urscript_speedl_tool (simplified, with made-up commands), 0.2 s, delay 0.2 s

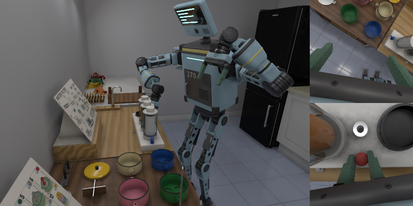R -34 589 1380, -30 95 -12, -37 0 93, 25. L 249 199 888, -38 90 -23, -53 -1 85, 110. Base. Camera 654, 0 33 94, 100 -1 0

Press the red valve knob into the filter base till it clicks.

right: speedl(in_tool([-0.006, 0.000, 0.020, 0.00, 0.00, 0.00]), a=5)
right: rq_move(223)
left: speedl(in_tool([0.000, 0.000, 0.000, 0.00, 0.00, 0.00]), a=5)
left: rq_move(0)
set_base([0.000, 0.000, 0.00])
